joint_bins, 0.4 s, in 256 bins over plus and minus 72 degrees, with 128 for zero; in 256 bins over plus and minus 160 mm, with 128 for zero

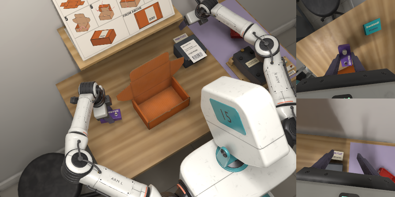R joints 102 26 -113 41 -77 59 -163, 751 -323 111, 47 -2 -88, -5 -100 0, 96. L joints 116 38 -124 80 -59 73 -77, 536 236 85, -1 -14 -99, 95 -32 3, 44. Torso joints 297. Base. Camera -84 313 1341, 43 -18 -89, -51 -86 -7

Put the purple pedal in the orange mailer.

128 128 128 128 128 128 128 192 139 132 132 159 123 131 116 82 128 128 128 128
